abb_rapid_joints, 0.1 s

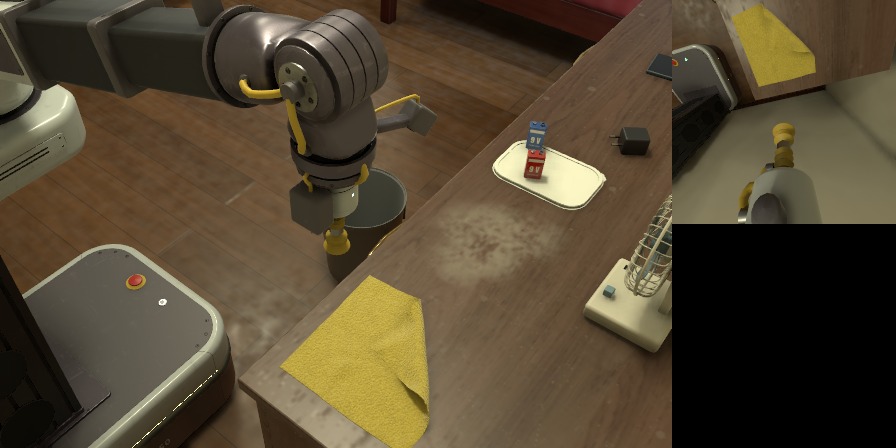R joints 92 108 171 145 0 -108 -91, 30 -757 1075, 0 0 -100, 0 -100 0, 40. Torso joints 525. Camera -307 -1056 1560, 53 47 -71, 64 -76 -2
MoveAbsJ [91.5,107.8,170.5,145.1,0.0,-107.8,-91.5], vmax, fine, tool0;
g_MoveTo 40.0;
Set_torso [525.3];

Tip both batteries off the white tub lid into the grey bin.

MoveAbsJ [90.8,107.6,170.2,144.8,0.0,-107.6,-90.8], vmax, fine, tool0;
